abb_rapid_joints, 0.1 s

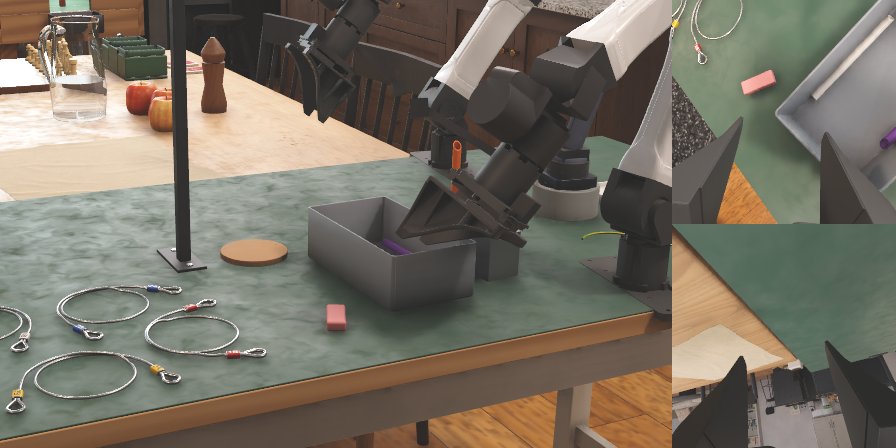R joints -2 -34 137 38 86 1, 303 -296 108, 63 5 -78, 0 100 6, 75. L joints -16 -23 143 27 74 118, 370 300 97, 57 -12 -81, -66 -65 -37, 75. Camera 858 1437 505, -31 -90 -31, -95 32 2
T_ROB_R: MoveAbsJ [-2.1,-34.1,137.3,37.9,85.8,0.7], vmax, fine, tool0;
T_ROB_R: g_MoveTo 75.0;
T_ROB_L: MoveAbsJ [-15.5,-23.1,143.0,27.4,74.4,117.7], vmax, fine, tool0;
T_ROB_L: g_MoveTo 75.0;

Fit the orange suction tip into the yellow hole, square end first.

T_ROB_L: MoveAbsJ [-13.0,-23.9,140.2,31.4,75.5,113.7], vmax, fine, tool0;
